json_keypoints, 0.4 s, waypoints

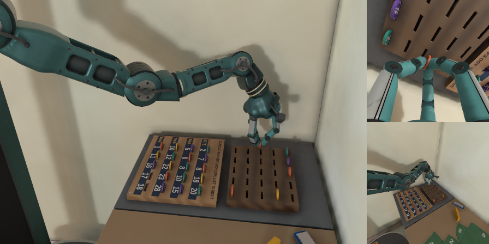R 560 379 67, 0 0 -100, -98 -18 0, 1, tips 0 -11 153, 7 4 150, -6 4 150. Base. Camera 679 -511 628, -32 81 -49, 94 35 -4
{"arm": {"points": [560.1, 378.8, 186.7, 570.0, 380.7, 66.7, 549.5, 376.9, 66.7], "thumb": [0.0, -11.5, 152.7], "index": [6.6, 3.8, 149.6], "middle": [-6.1, 3.5, 150.1]}, "base": [0.0, 0.0, 0.000]}

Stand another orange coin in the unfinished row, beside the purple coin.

{"arm": {"points": [501.6, 337.8, 200.9, 510.9, 339.5, 80.8, 491.2, 335.9, 80.9], "thumb": [0.0, 5.1, 143.1], "index": [-3.4, -4.2, 142.7], "middle": [4.9, -4.5, 142.1]}, "base": [0.3, 0.0, 0.000]}
